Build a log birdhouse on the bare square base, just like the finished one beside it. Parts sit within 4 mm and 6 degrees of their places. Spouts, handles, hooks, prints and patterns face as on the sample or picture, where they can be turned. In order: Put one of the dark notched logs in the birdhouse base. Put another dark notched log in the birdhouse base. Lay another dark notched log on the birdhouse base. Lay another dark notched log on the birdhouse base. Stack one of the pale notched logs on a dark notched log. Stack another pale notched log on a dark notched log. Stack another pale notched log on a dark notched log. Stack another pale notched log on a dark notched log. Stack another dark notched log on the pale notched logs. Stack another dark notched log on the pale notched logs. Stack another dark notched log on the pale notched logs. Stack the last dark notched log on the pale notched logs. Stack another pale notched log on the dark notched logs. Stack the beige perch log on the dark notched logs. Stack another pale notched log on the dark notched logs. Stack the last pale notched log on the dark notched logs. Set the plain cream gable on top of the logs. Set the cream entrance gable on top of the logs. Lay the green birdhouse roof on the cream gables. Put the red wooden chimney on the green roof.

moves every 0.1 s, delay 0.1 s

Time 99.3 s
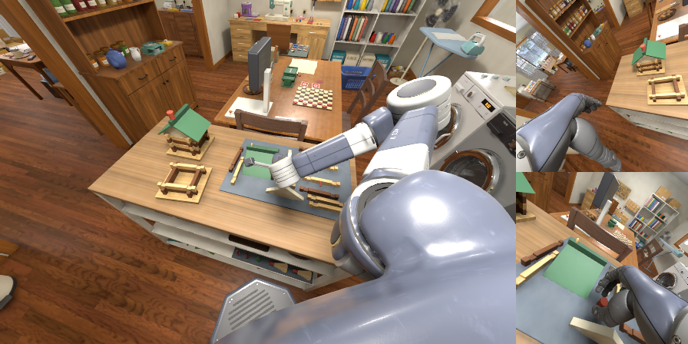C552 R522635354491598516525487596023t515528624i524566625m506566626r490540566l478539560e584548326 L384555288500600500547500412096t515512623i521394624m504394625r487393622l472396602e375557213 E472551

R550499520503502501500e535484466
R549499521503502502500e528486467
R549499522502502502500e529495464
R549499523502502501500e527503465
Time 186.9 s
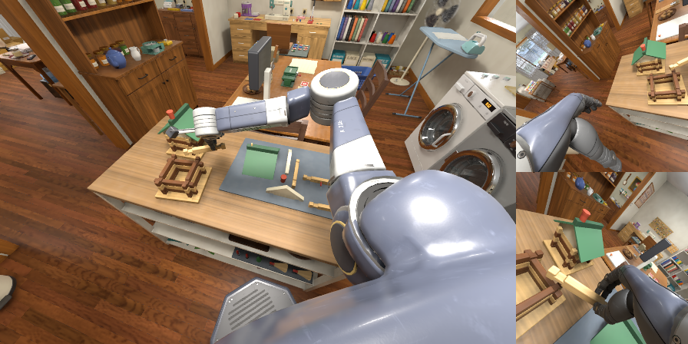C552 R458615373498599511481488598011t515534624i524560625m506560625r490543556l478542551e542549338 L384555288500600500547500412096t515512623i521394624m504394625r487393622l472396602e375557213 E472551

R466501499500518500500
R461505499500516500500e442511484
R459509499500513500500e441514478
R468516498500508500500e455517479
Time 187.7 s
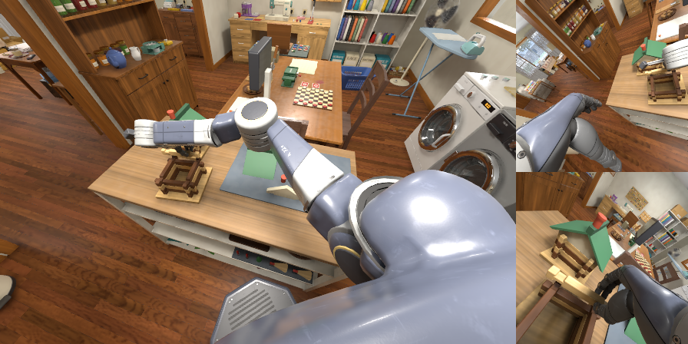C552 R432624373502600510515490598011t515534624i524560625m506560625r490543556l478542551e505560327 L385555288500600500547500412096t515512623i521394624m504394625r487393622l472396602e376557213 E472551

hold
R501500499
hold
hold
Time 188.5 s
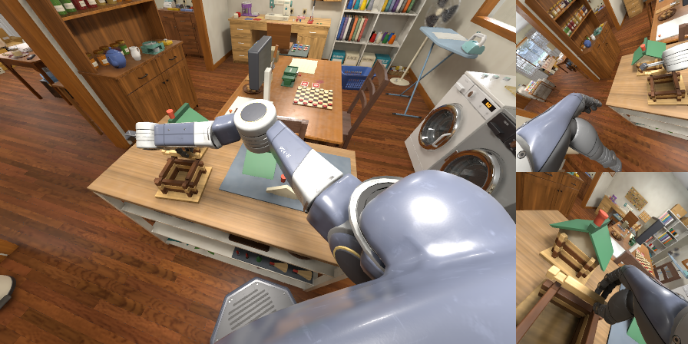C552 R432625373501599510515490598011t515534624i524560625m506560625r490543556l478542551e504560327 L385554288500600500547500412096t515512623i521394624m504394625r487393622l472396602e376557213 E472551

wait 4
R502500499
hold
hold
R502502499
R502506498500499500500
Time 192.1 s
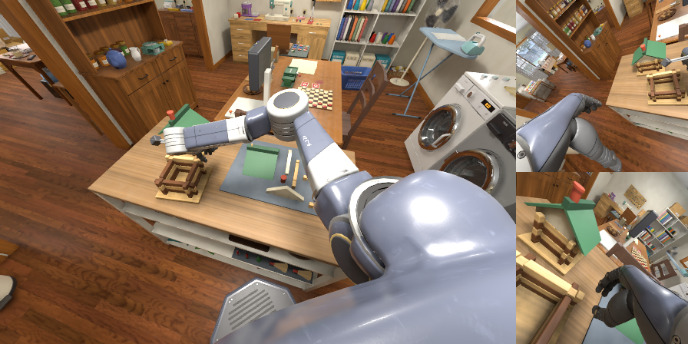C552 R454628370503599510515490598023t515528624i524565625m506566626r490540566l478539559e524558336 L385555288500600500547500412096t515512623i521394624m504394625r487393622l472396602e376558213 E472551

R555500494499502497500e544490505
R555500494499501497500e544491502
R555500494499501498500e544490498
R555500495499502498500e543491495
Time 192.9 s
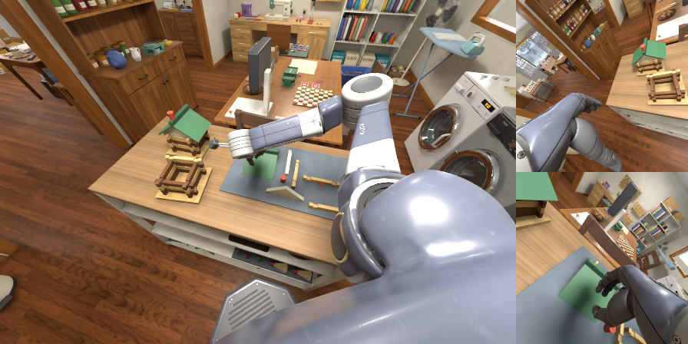C552 R502628366510599507519491598023t515528624i524565625m506566626r490540566l478539559e565550335 L384555288500600500547500412096t515512623i521394624m504394625r487393622l472396602e375558213 E472551

R555499495499501498500e542488478
R554499494499502497500e540488476
R554500494499502497500e541497472
R554500495499501498500e543503466
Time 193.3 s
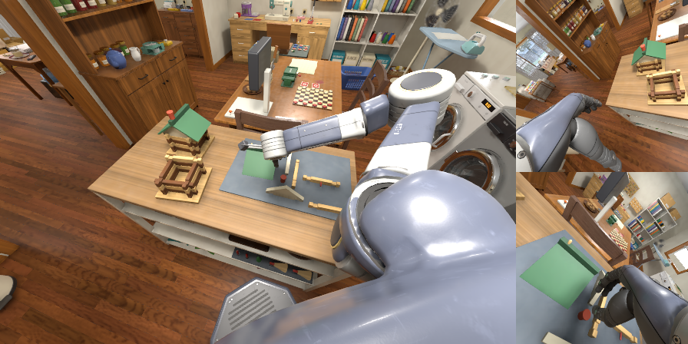C552 R526628363514599505521492597023t515528624i524565625m506566626r490540566l478539559e584545325 L384555288500600500547500412096t515512623i521394624m504394625r487393622l472396602e375557213 E472551

R554501495499501498500
R554503494499502498500
R554505494499502497500e526491464
R552509494e520492466
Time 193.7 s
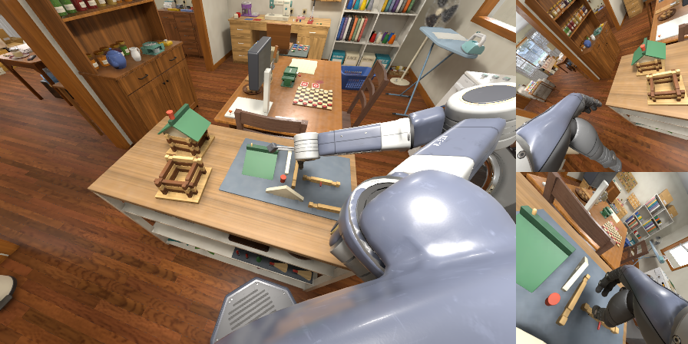C552 R550628361517599503523493597023t515528624i524565625m506566626r490540566l478539559e601544309 L384555288500600500547500412096t515512623i521394624m504394625r487393622l472396602e375557213 E472551

R549513495499501498500
R542518495
R534522496500501499500
R523526497e507518492
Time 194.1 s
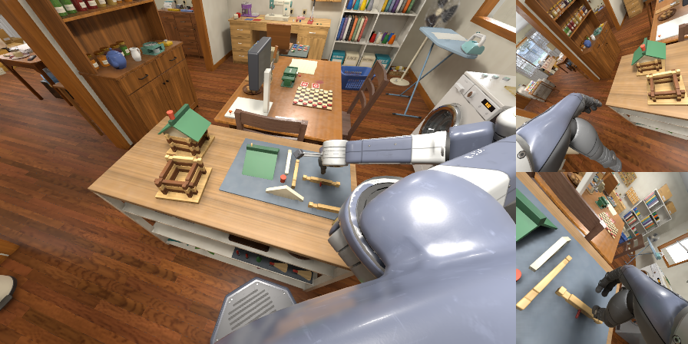C552 R571634358519598502524494597023t515528624i524565625m506566626r490540566l478539559e610543294 L384555289500600500547500412096t515512623i521394624m504394625r487393622l472396602e375557213 E472551

R513527498e504520499
R505521499e502518502
R501512499e500512503
R500505499e499505503
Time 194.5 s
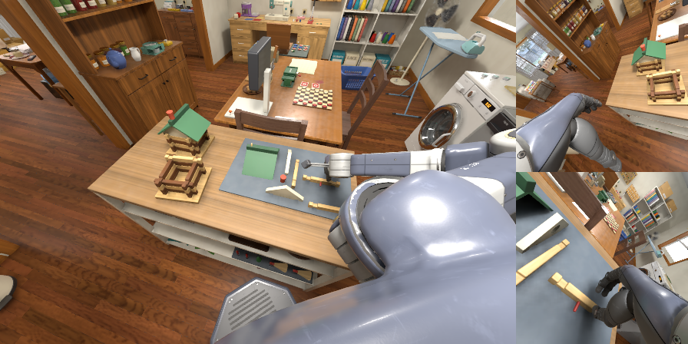C552 R578645358520598501525493597023t515528624i524565625m506566626r490540566l478539559e612551292 L384555289500600500547500412096t515512623i521394624m504394625r487393622l472396602e375557213 E472551

hold
hold
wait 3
R499499499
hold
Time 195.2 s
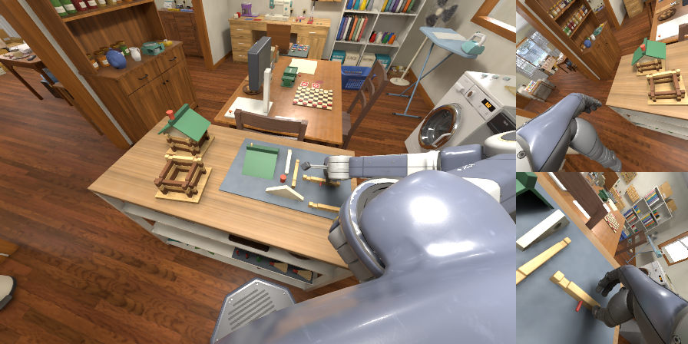C552 R578647358520598502525493597023t515528624i524565625m506566626r490540566l478539559e612552293 L384555289500600500547500412096t515512623i521394624m504394625r487393622l472396602e375557213 E472551

hold
hold
R500503499
R500506498500501500500
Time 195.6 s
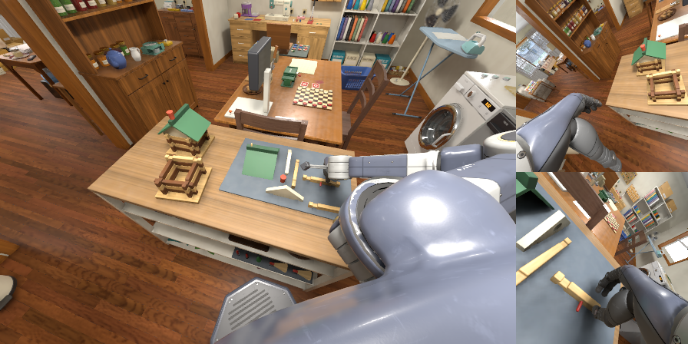C552 R577647358520598502525493597023t515528624i524565625m506566626r490540566l478539559e612552293 L384555289500600500547500412096t515512623i521394624m504394625r487393622l472396602e375557213 E472551

R500509498
R500511499
R500511499
R501508499
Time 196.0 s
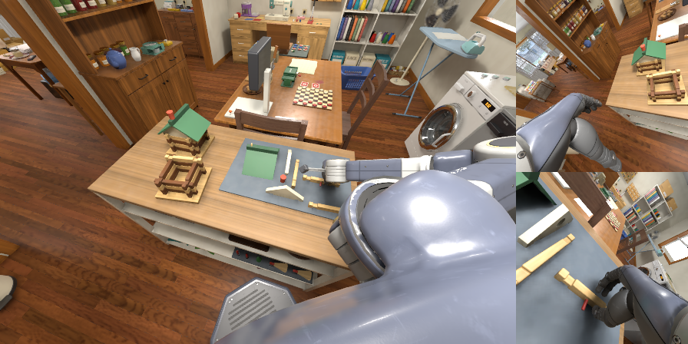C552 R577651358520598501526493596023t515528624i524565625m506566626r490540566l478539559e612556293 L384555289500600500547500412096t515512623i521394624m504394625r487393622l472396602e375557213 E472551

R500506499
R501503499
R501501499
hold
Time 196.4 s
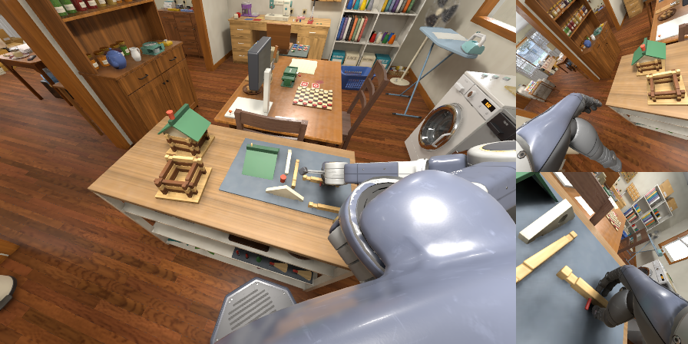C552 R577654357520598501526493596023t515528624i524565625m506566626r490540566l478539559e612558293 L384555289500600500547500412096t515512623i521394624m504394625r487393622l472396602e375557213 E472551

hold
Rt500505500i500497500m500495499
Ri500496500m500494499
Rt500505500i500496500m500494500
Rt500505500i500496500m500495500
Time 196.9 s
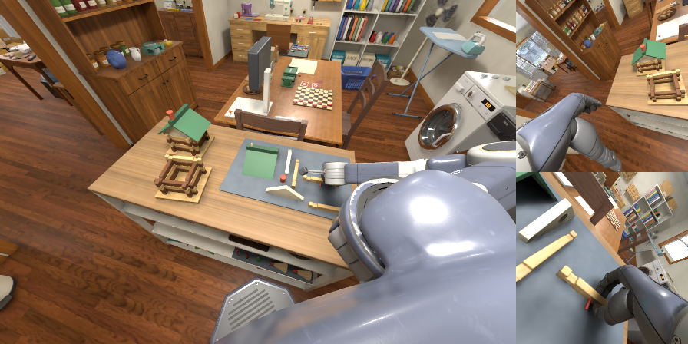C552 R577654357520598501526493596015t515532625i524562625m506562625r490540566l478539559e612559293 L384555289500600500547500412096t515512623i521394624m504394625r487393622l472396602e375557213 E472551

Rt501500500i500495500m500501500
Rt500502499i499500500m500499499
Rt501509497i499498499m500496498r500500499
Rt501515495i499495498m500493497r500500497l501500497
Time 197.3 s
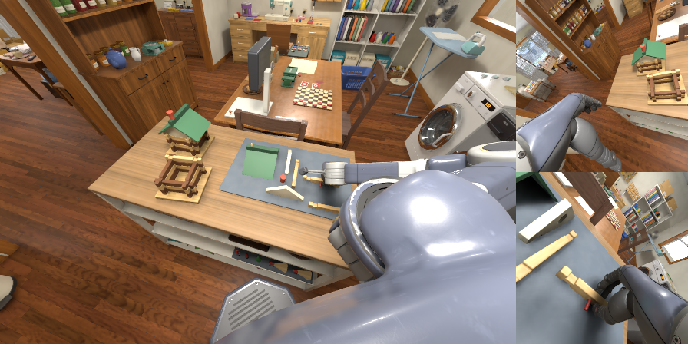C552 R577654357520598501526493596014t515532625i524561626m506561625r490540566l478539559e612558293 L384555289500600500547500412096t515512623i521394624m504394625r487393622l472396602e375557213 E472551

R500499499t502517495i499493498m499492497
R500493499i499493497m499492497r500500497
R500486499t501515495r500500497l501501498e498487502
R498475499l501501498
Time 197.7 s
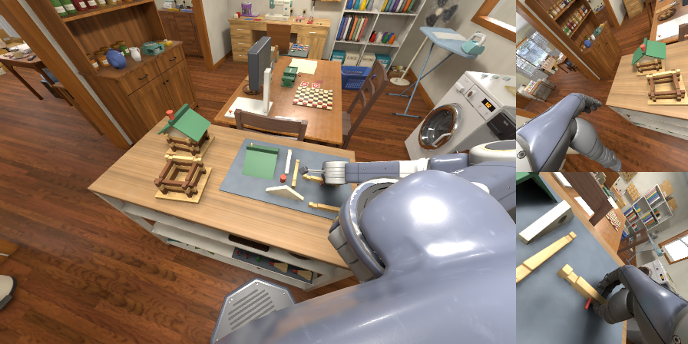C552 R577652357520598501526493596011t515534624i524561625m506560625r490540562l479539556e612558293 L384555289500600500547500412096t515512623i521394624m504394625r487393622l472396602e375557213 E472551

R495465499r500500497l500501498
R491463498e496469500
R484465498500499500500r500501497l500500498
R476468498
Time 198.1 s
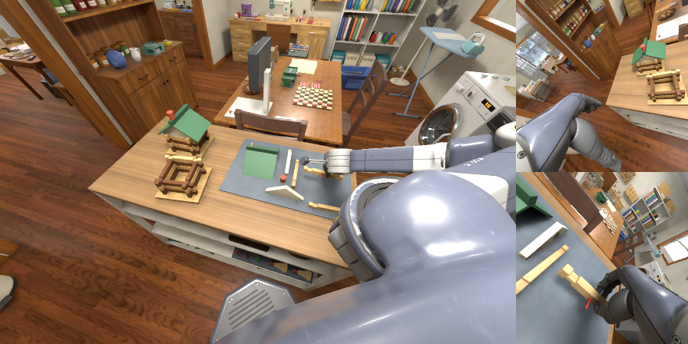C552 R574638357520598502526493596011t515534624i524561625m506560625r490540559l479540554e611547293 L384555289500600500547500412096t515512623i521394624m504394625r487393622l472396602e375558213 E472551

R469472497r500501498l500501498
R462476496500499500500e488497520
R456480495e488508526
R452485495499499500500r500501499l500501499e481510535
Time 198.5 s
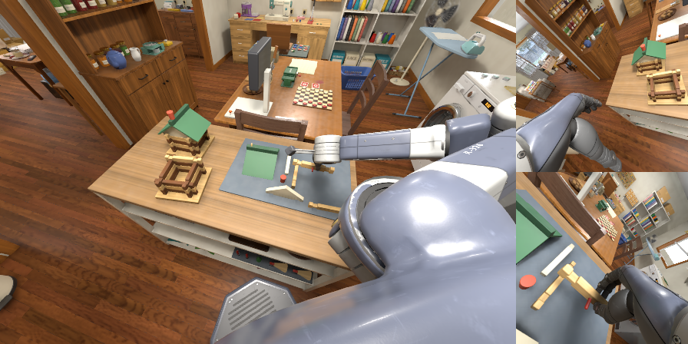C552 R562627357520598502525493597011t515534624i524561625m506560625r490541557l478541552e607541298 L384555289500600500547500412096t515512623i521394624m504394625r487393622l472396602e375558213 E472551

R450489495499498500500e473507540
R448492495e465507543
R447495495500499500500r499501499e458509543
R447497495500499500500e454510540
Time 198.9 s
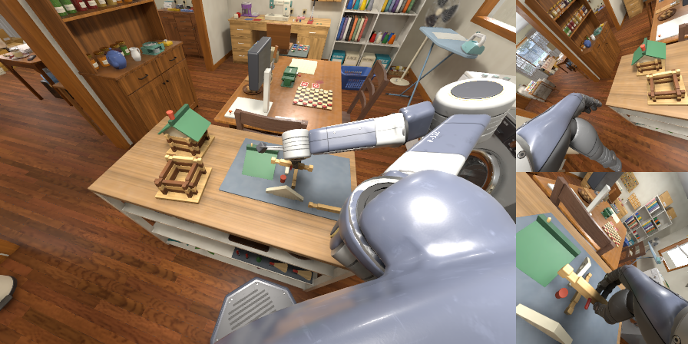C552 R537622354520598502522494597011t515534624i524561625m506560625r490542556l478542551e596544315 L384555289500600500547500412096t515512623i521394624m504394625r487393622l472396602e375558213 E472551

R448498495500499500500e449504535
R448499494500498501500e448503529
R448499495e447506523
R447500495e446508519
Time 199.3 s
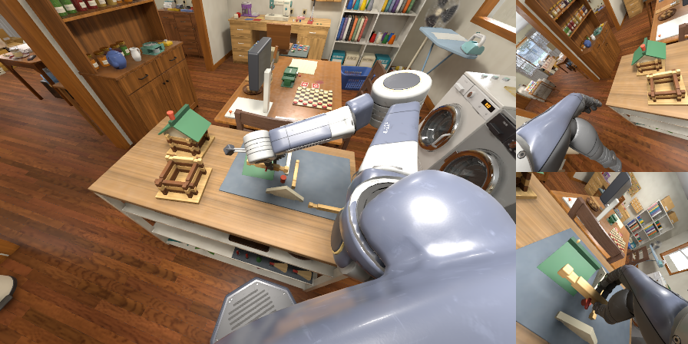C552 R513622353520598502520494598011t515534624i524561625m506560625r490543555l478542551e575547331 L384556288500600500547500412096t515512623i521394624m504394625r487393622l472396602e375558213 E472551

R447499495500498500500
R448499495
R448500494500498501500
R448499495t500514495m500491496e450507502
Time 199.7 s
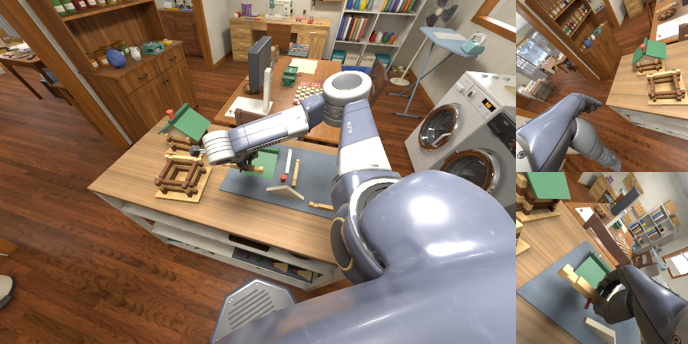C552 R493621351520598502519494598011t515534624i524561625m506560625r490543555l478542551e551550337 L384555288500600500547500412096t515512623i521394624m504394625r487393622l472396602e375557213 E472551

R449499495500499500500e450504498
R449500495500499500500e451506494
R448500494500498501500e452507490
R448499495500498501500e451506486
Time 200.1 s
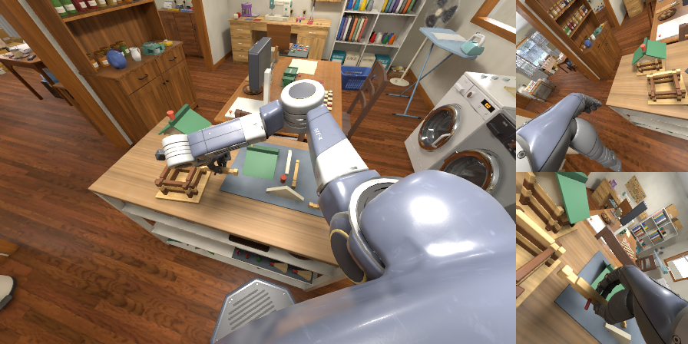C552 R466622349520598502517494598011t515534624i524560625m507560625r490543555l478542551e529554337 L384556288500600500547500412096t515512623i521394624m504394625r487393622l472396602e376558213 E472551

R449499496e454506483
R449499495500499501500e454507479
R450499495e455507475
R453500496501499501500e455506471
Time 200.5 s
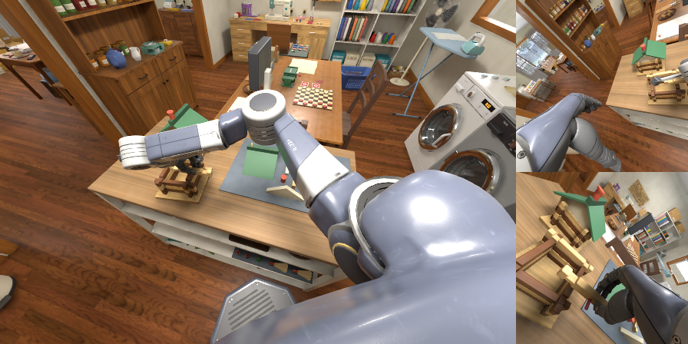C552 R443621347520598502515495599011t515534624i524560625m507560625r490543555l478542551e508556329 L385555288500600500547500412096t515512623i521394624m504394625r487393622l472396602e376557213 E472551

R458502497
R469506498
R481509499
R492510500
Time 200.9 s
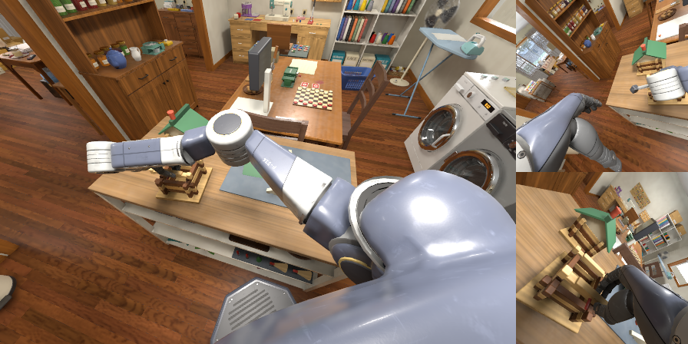C552 R426623346520598502514495599011t515534624i524560625m507560625r490543555l478542551e491560317 L385555288500600500547500412096t515512623i521394624m504394625r487393622l472396602e376557213 E472551

R500510500
R502505500
hold
hold
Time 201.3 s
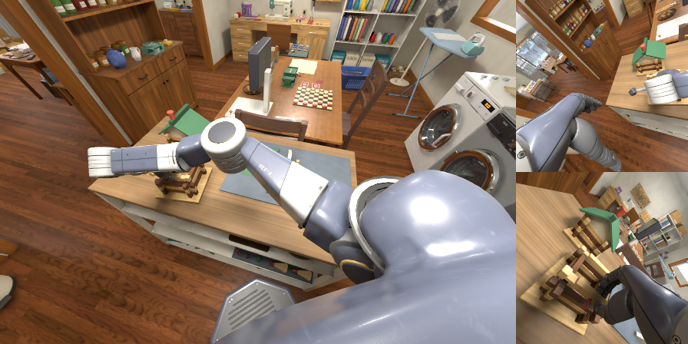C552 R424627346519598503514494599011t515534624i524560625m507560625r490543555l478542551e489563314 L385555288500600500547500412096t515512623i521394624m504394625r487393622l472396602e376557213 E472551

hold
hold
R503499500
hold
hold
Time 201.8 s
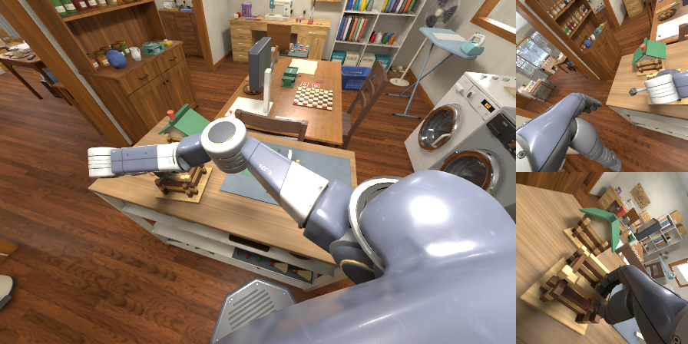C552 R424627346519598503514494599011t515534624i524560625m507560625r490543555l478542551e489563315 L385555288500600500547500412096t515512623i521394624m504394625r487393622l472396602e376557213 E472551

hold
R502499499
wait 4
R501502499500499498500
R501506499501498497500
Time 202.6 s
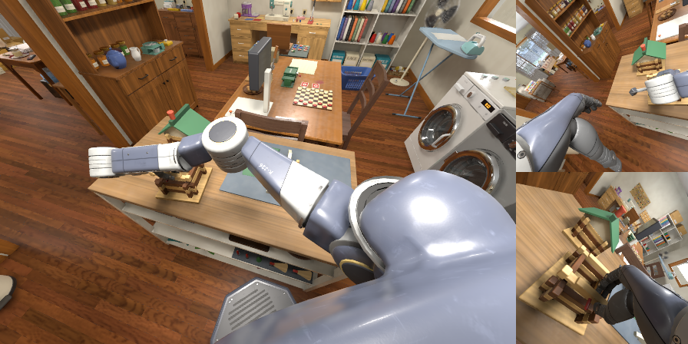C552 R425627346519598503514494599011t515534624i524560625m507560625r490543555l478542551e489563315 L385555288500600500547500412096t515512623i521394624m504394625r487393622l472396602e376557213 E472551

R501509499502498498500
R502510500
R502509499
R502507499
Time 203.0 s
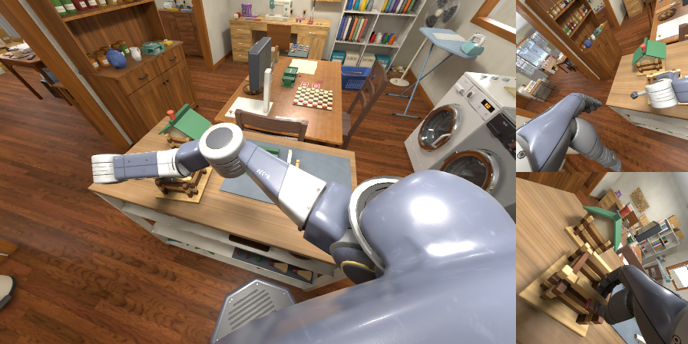C552 R425631346522597505512492599011t515534624i524560625m507560625r490543555l478542551e488565313 L385555288500600500547500412096t515512623i521394624m504394625r487393622l472396602e376557213 E472551

R501505499
R501503499
R502502499
hold
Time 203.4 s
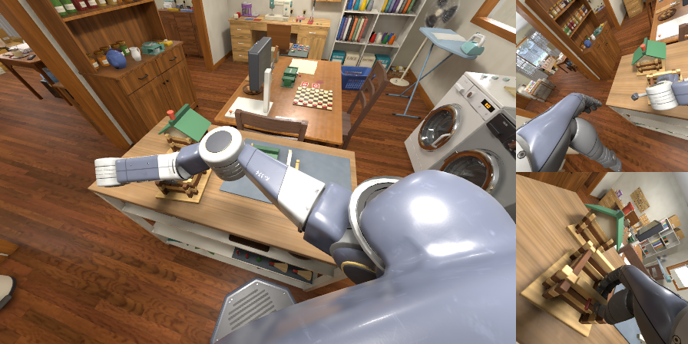C552 R425633346522597505512492599011t515534624i524560625m507560625r490543555l478542551e487567312 L385555288500600500547500412096t515512623i521394624m504394625r487393622l472396602e376557213 E472551

hold
Rt501511497i499496499m499493497
Rt500504499i500499500m500498499
Rt500499500i500501500m500501500
Rt500498500i500502500m500502500
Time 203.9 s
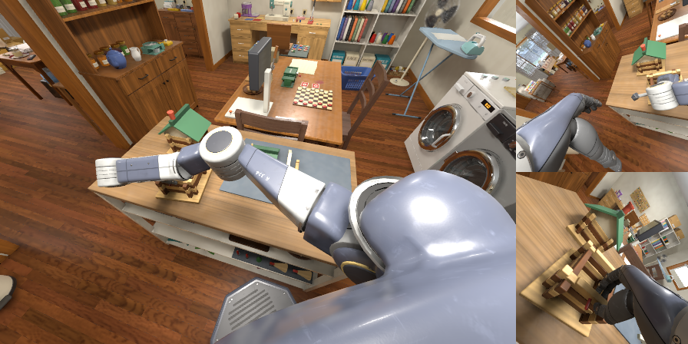C552 R425634346522597505512492599012t515534624i524560625m507560625r490543555l478542551e487567312 L385555288500600500547500412096t515512623i521394624m504394625r487393622l472396602e376557213 E472551

Rt500497500i500503500m500503500
Rt500497500i500503500m500503500
Rt500497500i500501500m500503500r500499502l500499501
Ri500501500l501497503
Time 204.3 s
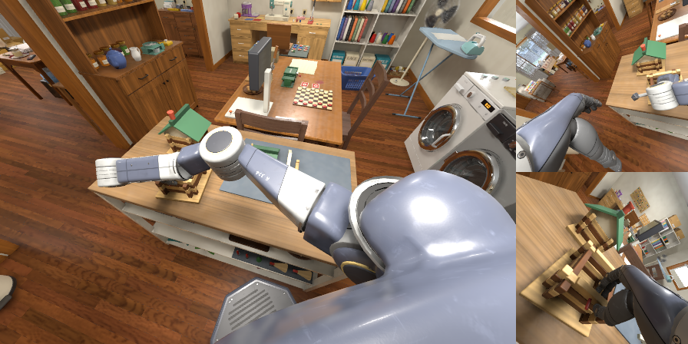C552 R425634346522597505512492599017t514531624i524563625m507563625r490543555l478542551e487567312 L385555288500600500547500412096t515512623i521394624m504394625r487393622l472396602e376557213 E472551

R501498500r500499506l501498506
R501492500t501499500i500501500r500499504l501499503
R503486499r501498504l500500502
R513480501500499500500r500498503l500500502
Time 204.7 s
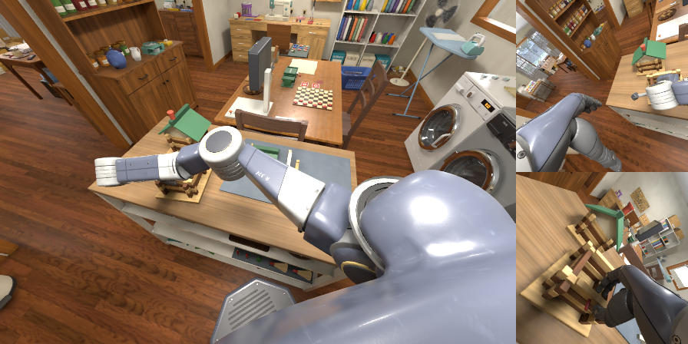C552 R424633346522597505512492599022t515528624i524565625m507565625r490541561l478540555e487567312 L385555288500600500547500412096t515512623i521394624m504394625r487393622l472396602e376557213 E472551

R524477504500497500500r500499503
R536482507500494501500
R545490507500491502500r500501502l500500502e550487538
R550495507499487502500e558487535 Le500501500
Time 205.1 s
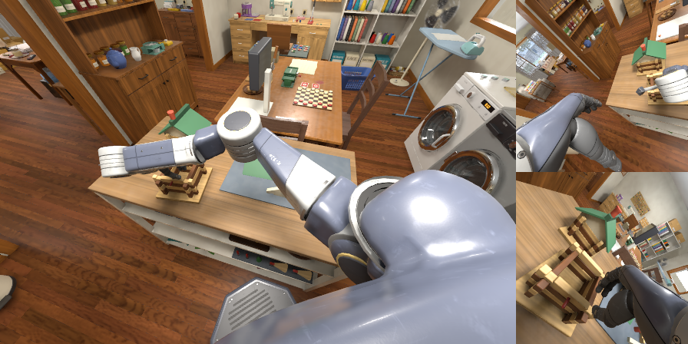C552 R434624348521597506507492599022t515528624i524565625m507565625r490539564l478540557e499561324 L385555288500600500547500412096t515512623i521394624m504394625r487393622l472396602e376557213 E472551

R551498506499483502500l501500501e562489529
R551500506499482502500l501500501e567491523
R551499507499482502500e570491516
R551499507499482503500e572490508
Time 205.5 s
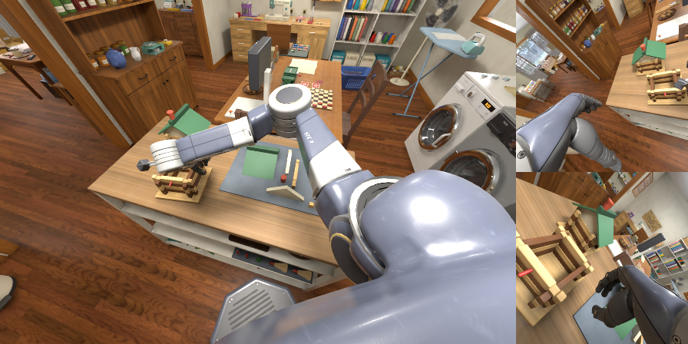C552 R455623351516598510484492598022t515528624i524565625m507565625r490540566l479540559e526556336 L385555288500600500547500412096t515512623i521394624m504394625r487393622l472396602e376558213 E472551

R551500507499482503500e574491500
R551500507498482502500e576491492
R552499508498482502500e575490483
R552500508498482502500e573490474
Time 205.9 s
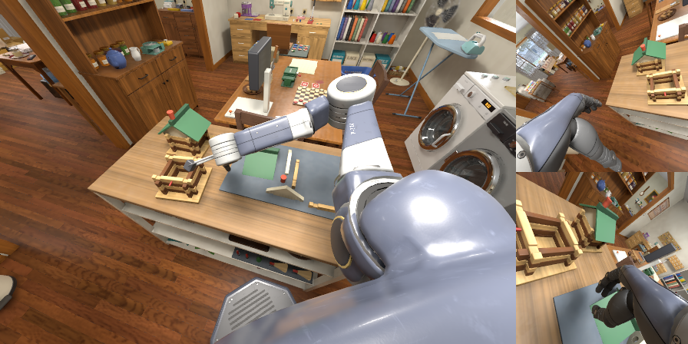C552 R477623355509599512458493590022t515528624i524565625m507565625r490540566l479540560e559551336 L384555288500600500547500412096t515512623i521394624m504394625r487393622l472396602e375558213 E472551

R551500508499482502500e566487467
R551500508498482502500e559486461
R550501507497482502500e551487459
R544501507498484502500e537488464
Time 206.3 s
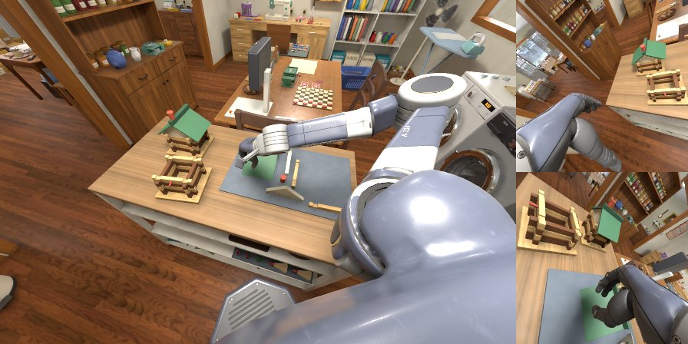C552 R496623358504599512437493577022t515528624i524565625m507565625r490540566l479540560e588546322 L384555288500600500547500412096t515512623i521394624m504394625r487393622l472396602e375558213 E472551

R536501506499487502500e523490473
R530502506499489501500e516496480
R530503506499489501500e522516478
R532505505498488501500e526543475
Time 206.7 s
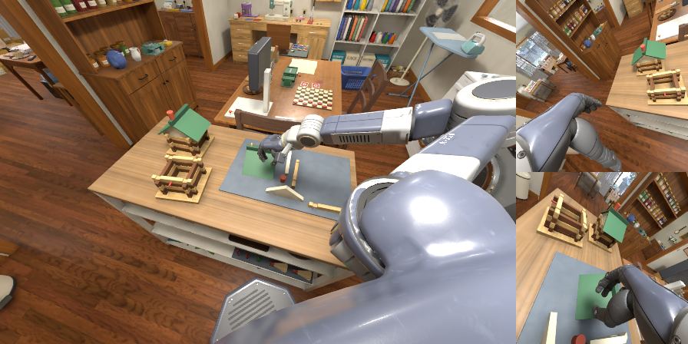C552 R515624361498600509421493561022t515528624i524565625m507565625r490540566l479540560e600542309 L384555289500600500547500412096t515512623i521394624m504394625r487393622l472396602e375558213 E472551

R534506504498487501500e524557474
R537509505498485501500e515550478
R542515506498483501500
R539521506499485501500
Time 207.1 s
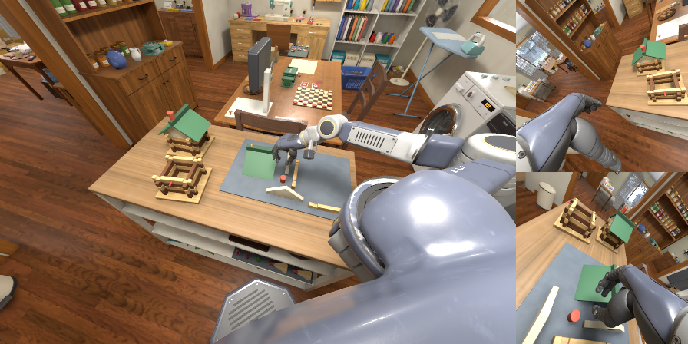C552 R530628364495600505411493545022t515528624i524565625m507565625r490540566l479540560e610562297 L384555289500600500547500412096t515512623i521394624m504394625r487393622l472396602e375558213 E472551

R532524505499488500500
R523527503499492499500e496518501
R514529502500496499500e496515501
R508526500e496514501
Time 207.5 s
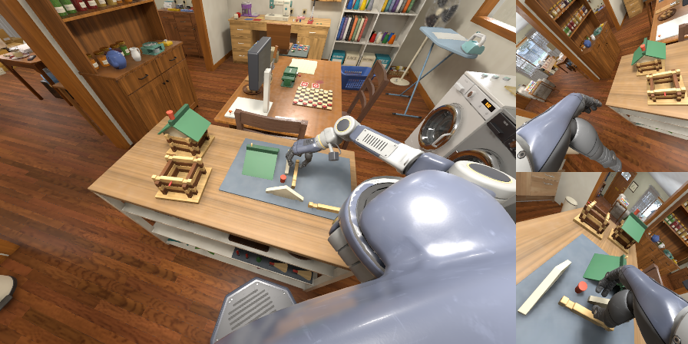C552 R544638366493600502404493528022t515528624i524565625m507565625r490540566l479540560e610575294 L384555289500600500547500412096t515512623i521394624m504394625r487393622l472396602e375558213 E472551

R503518499500499500500e497509501
R501509499e498505501
R500503499
hold
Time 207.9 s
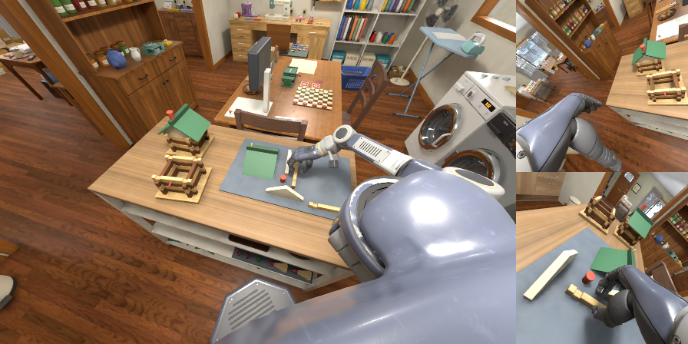C552 R547646366493600501404493527022t515528624i524565625m507565625r490540566l479540560e609579294 L384555289500600500547500412096t515512623i521394624m504394625r487393622l472396602e375558213 E472551

hold
hold
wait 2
R499499500
hold
